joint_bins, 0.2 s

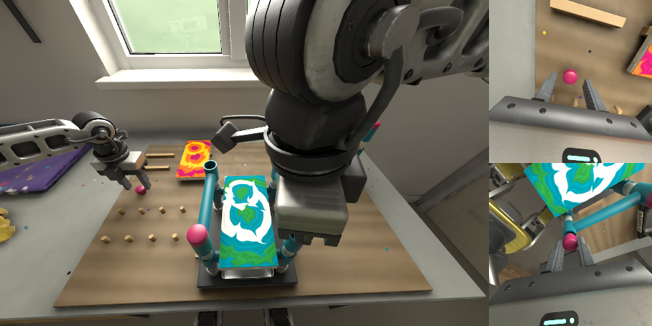R joints 109 23 -80 132 -58 100 -144, 219 -87 247, -6 -20 -98, 96 -26 0, 27. L joints 84 61 -97 98 -95 79 -143, 445 320 54, 0 0 -100, -1 -100 0, 50. Torso joints 368. Base. Head -2 45. Camera 121 -3 464, 71 -3 -71, -4 -100 0

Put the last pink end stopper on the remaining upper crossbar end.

124 128 124 130 122 126 129 0 123 126 126 125 125 122 128 23 128 128 128 128 128 128
